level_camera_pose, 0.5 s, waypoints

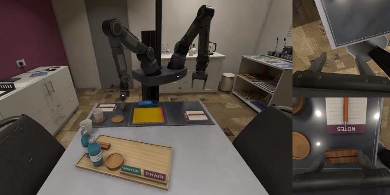R -196 534 919, -14 99 -1, -7 0 100, 79. L 402 449 1019, -1 100 0, -93 -1 36, 76. Base. Camera 581, -1 46 89, 100 3 0
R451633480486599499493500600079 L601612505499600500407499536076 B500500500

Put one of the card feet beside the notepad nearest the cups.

R452640483486599500500500600093
